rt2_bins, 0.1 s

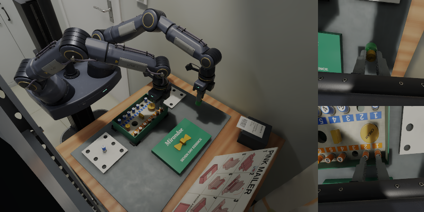R 526 121 97, 0 0 -100, 0 100 0, 19. L 653 279 115, 0 0 -100, 0 100 0, 18. Base. Camera 902 -371 784, -41 53 -75, 77 64 3

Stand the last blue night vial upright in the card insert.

0 125 112 128 128 128 128 195 118 112 130 128 128 128 219 128 128 128
